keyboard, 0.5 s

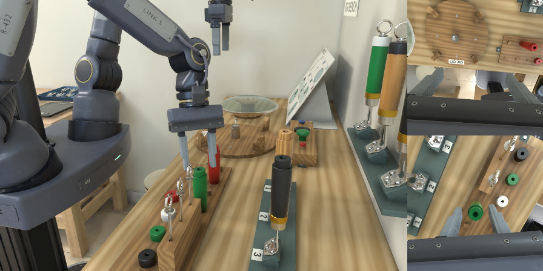R -17 299 601, 6 96 -27, -97 0 -25, 46. L 49 100 956, 0 100 0, -27 0 -96, 110. Base. Camera 421, -1 37 93, 100 3 0

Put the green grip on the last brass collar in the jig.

R> f57 w1 x40
